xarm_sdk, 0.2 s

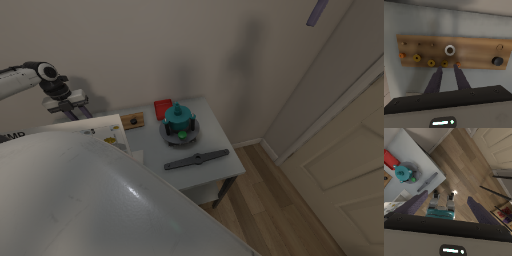R 439 -31 1335, 0 0 -100, 0 -100 0, 128. L 197 699 913, 1 0 -100, 90 -44 1, 37. Base. Head 35 48. Camera 135 45 1363, 55 38 -74, 57 -82 0
right.set_servo_cartesian([439.1, -30.6, 1335.2, -180.0, -0.1, 0.0])
right.set_gripper_position(850)
left.set_servo_cartesian([196.8, 699.0, 913.1, 179.5, -0.2, 63.9])
left.set_gripper_position(246)
base.move(0.0, 0.0, 0.0)
head.move(34.9, 48.0)

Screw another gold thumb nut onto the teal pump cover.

right.set_servo_cartesian([439.1, -30.8, 1335.1, -180.0, 0.0, 0.0])
left.set_servo_cartesian([191.0, 708.5, 902.6, 180.0, 0.0, 63.7])
